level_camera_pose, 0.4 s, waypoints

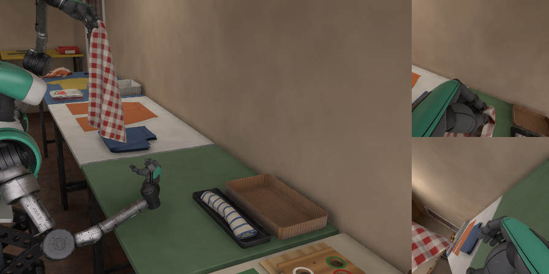R -234 643 1475, -72 -8 69, 69 -1 72, 54, tips 15 12 125, 21 81 126, 4 81 125, -12 81 122, -28 84 109. L -410 139 1632, 65 65 -39, -49 -3 -87, 0, tips 16 -43 125, 25 -51 126, 5 -45 124, -13 -47 122, -28 -49 109. Base. Camera 768, 1 33 94, 100 -3 0
R441661619428492569569499572054t500500500i500500500m500500500r500500500l500500500 L398535658565565461451497413000t500500500i500500500m500500500r500500500l500500500 B500500500

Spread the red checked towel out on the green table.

R442663620428492569569499572054 L398534659567565463455496411000t502473487i495517493m500505497 B500499500
